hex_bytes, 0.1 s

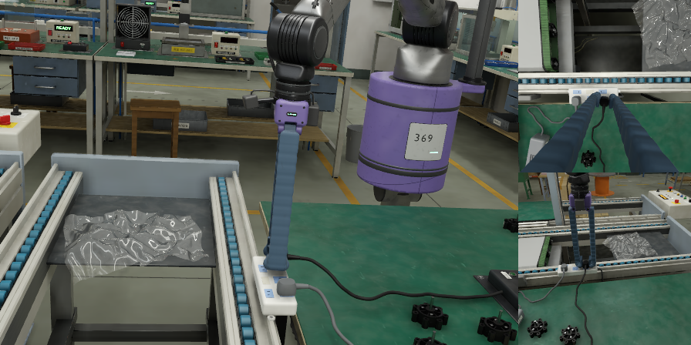R 77 511 1050, 0 100 0, 1 0 100, 28. Camera 613, 3 32 95, 100 -8 0

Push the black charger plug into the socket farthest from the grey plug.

7FE7FF7E0800800800E5B
